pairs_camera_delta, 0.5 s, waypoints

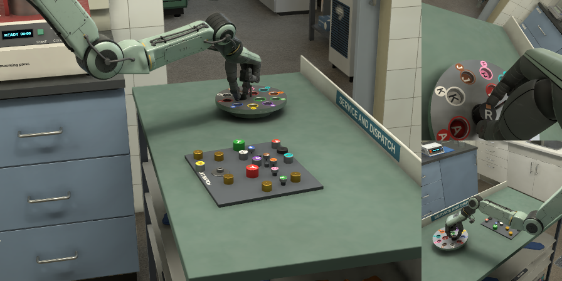R 91 -144 2081, 6 90 43, 56 -39 73, 13, tips 20 35 148, 21 79 150, 8 54 76, -14 51 67. Base. Camera 1640, -3 -92 -39

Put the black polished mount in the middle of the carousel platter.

position x=+0 y=+0 z=+0 grip=+3 thumb thumb_x=+0 thumb_y=-2 thumb_z=+0 index index_x=+0 index_y=+2 index_z=+0 middle middle_x=+0 middle_y=-1 middle_z=+0 ring ring_x=+0 ring_y=+0 ring_z=+0 | base forward=+0 left=+0 turn_left=+0.0
